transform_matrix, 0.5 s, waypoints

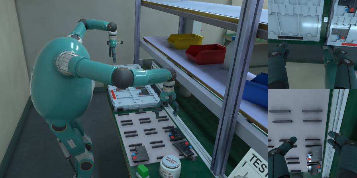R 516 -361 68, 1 0 -100, 100 3 1, 87, tips 0 -53 145, 12 52 147, -12 51 147. L 323 318 211, 0 1 -100, 0 -100 -1, 126, tips 0 76 146, 12 -74 147, -12 -74 147. Base. Camera 75 -1392 709, 22 89 -40, 97 -23 1
right matrix: -0.035 0.999 0.007 0.516 0.999 0.035 -0.001 -0.361 -0.001 0.007 -1.000 0.068; gripper: 0.087; thumb: 0.000 -0.053 0.145; index: 0.012 0.052 0.147; middle: -0.012 0.051 0.147
left matrix: 1.000 -0.001 0.001 0.323 -0.001 -1.000 0.011 0.318 0.001 -0.011 -1.000 0.211; gripper: 0.126; thumb: 0.000 0.076 0.146; index: 0.012 -0.074 0.147; middle: -0.012 -0.074 0.147
base: 0.000 0.000 0.000

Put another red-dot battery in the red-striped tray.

right matrix: -0.042 0.999 0.006 0.523 0.999 0.042 -0.007 -0.503 -0.007 0.006 -1.000 0.059; middle: -0.012 0.051 0.146
left thumb: 0.000 0.075 0.146; middle: -0.012 -0.073 0.147
